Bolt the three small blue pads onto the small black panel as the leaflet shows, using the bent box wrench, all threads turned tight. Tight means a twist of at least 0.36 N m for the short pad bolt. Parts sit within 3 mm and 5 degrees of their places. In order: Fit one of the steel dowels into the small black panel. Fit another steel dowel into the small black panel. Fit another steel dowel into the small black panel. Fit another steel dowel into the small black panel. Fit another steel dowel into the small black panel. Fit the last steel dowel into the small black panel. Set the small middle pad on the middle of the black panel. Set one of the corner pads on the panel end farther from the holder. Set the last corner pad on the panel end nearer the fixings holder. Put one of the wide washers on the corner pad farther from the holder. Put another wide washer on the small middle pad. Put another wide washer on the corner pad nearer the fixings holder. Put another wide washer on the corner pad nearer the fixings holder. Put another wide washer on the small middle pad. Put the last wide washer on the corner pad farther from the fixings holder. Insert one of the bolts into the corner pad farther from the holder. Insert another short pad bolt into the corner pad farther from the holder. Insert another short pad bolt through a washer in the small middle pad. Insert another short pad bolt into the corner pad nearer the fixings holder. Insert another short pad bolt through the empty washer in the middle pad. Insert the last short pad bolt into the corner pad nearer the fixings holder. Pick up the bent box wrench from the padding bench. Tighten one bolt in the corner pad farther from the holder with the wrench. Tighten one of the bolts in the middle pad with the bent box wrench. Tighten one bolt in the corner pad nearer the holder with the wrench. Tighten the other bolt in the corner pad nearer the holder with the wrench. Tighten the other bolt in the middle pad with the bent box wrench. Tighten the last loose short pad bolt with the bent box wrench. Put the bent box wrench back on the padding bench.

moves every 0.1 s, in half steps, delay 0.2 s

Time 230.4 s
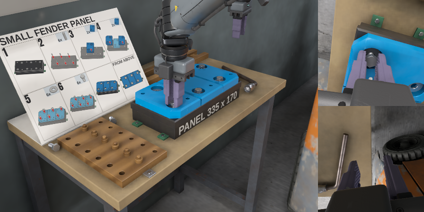C529 R575603572500600500554500584040e644514541 L509611454500600499421500561018e532511379

hold
hold
hold
hold
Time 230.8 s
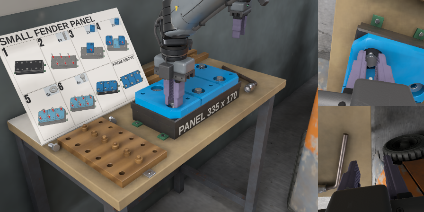C529 R575603572500600500554500584040e644514541 L509611454500600499420500560030e532511379

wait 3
L500494500
L499486501500504500508
L484476507500524500500
L464470514500544500500e479506506
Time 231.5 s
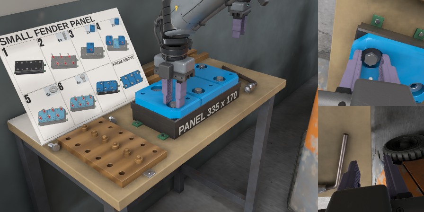C529 R575603572500600500554500584040e644514541 L509610454500600499420500560030e533511379

L447480522500562500500e464514520
L443496523500574500500e451518529
L441504525501578499500e441518533
L440504526500578497500e435516536
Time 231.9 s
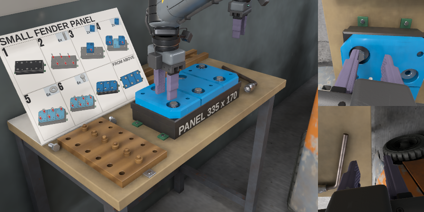C529 R575603572500600500554500584040e644514541 L500606457499600499449500586038e525514382

L440502526499576499500
L441504528500576500500
L441504525500578500500
L438502525500578500500
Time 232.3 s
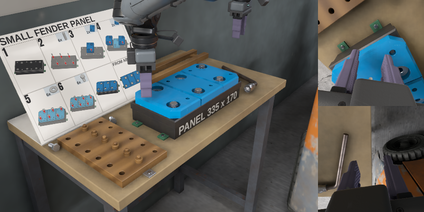C529 R575603572500600500554500584040e644514541 L487606463499600500507500600038e509516390

L440502526500578497500
L441504525500578497500
L441506525500576500500
L443514523500572500500
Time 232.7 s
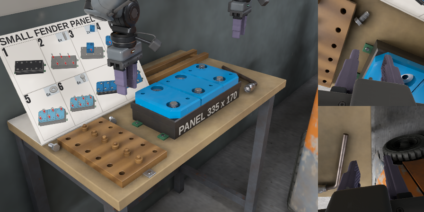C529 R575603572500600500554500584040e644514541 L473607469500600500563500578038e492514398

L457534518500554500500
L474554510500534500500
L493562504500516500500
L499556501
